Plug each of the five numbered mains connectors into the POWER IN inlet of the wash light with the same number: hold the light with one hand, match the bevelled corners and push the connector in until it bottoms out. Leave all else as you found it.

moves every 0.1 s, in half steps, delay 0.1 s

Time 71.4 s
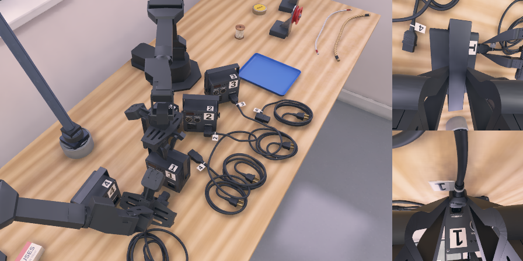C551 R477729367525572565409495541025 L480708389500598480456482412018

hold
R512464508501498491500 L499490503498500501500
R517474517500496494500 L498516505504500500500
R524476523498498494500 L497534510509500501500
R525478527498498494500 L497550516513500501500
R521484522 L497564520518500502500
R516484515 L498578524522500500500
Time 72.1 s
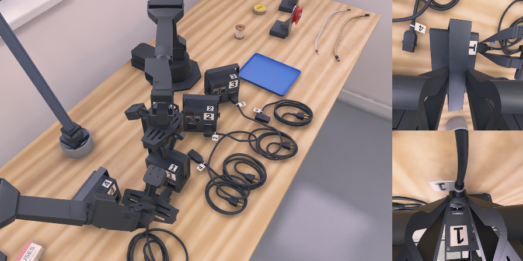C551 R478728368526572565409496541025 L480708389500598480456482412018

L498576524
L499578526
hold
hold
R507476502 L500480496496500500500
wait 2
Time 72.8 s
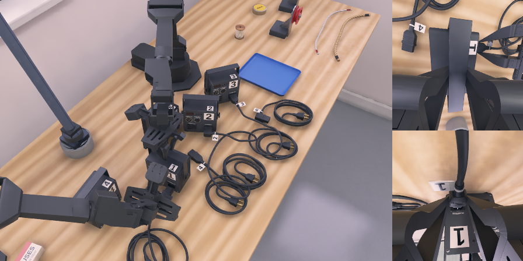C551 R479728370525573564409496540025 L480709389500598480456482412017

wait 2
R510482509502500495500
R510490515
R513492518
R514492520
R519486521
R519482521
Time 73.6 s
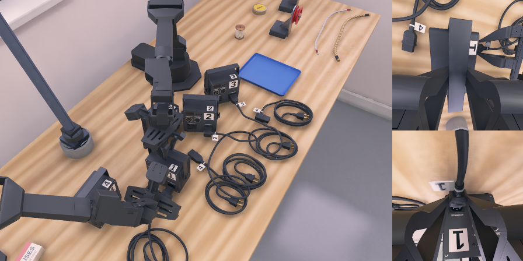C551 R479729371525573564409496540025 L480709389500598480456482412017

R519482521
R519482521 L499480496
hold
hold
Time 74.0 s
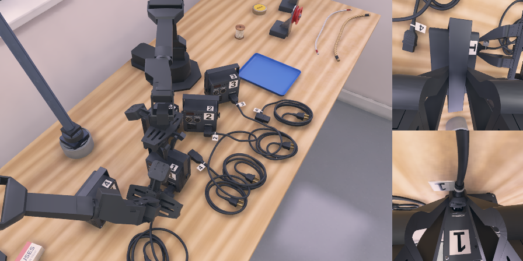C551 R480730372525573564409496540025 L480709390500598480457482412017

L496480495494502500500
hold
R508476521
R500460506504500494500
R491446493505500492500
R489442489
